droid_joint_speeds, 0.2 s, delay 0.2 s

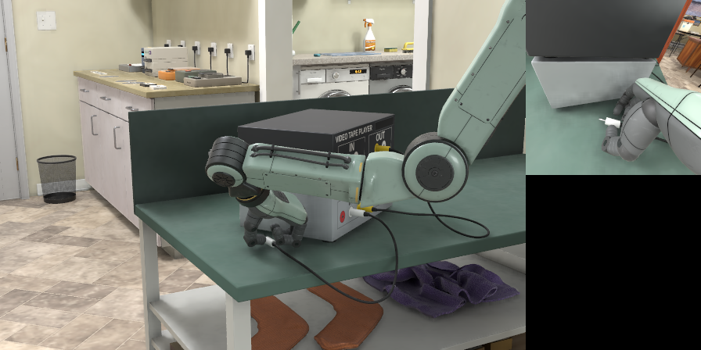R joints -34 23 73 -42 -112 143, 589 140 4, 40 -15 -90, -36 -93 0, 13, tips 22 34 129, 23 79 131, 8 52 89, -13 48 79. Torso joints 765. Base. Camera -369 1043 440, 72 -66 -22, -68 -73 -2

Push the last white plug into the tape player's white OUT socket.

[0.00, 0.02, -0.06, 0.01, 0.00, 0.02, 0.89, 0.000, 0.000, 0.000, 0.000, 0.000, 0.000, 0.000, 0.000, 0.000, 0.000, 0.000, 0.000, -0.001, 0.000, 0.000, 0.00]
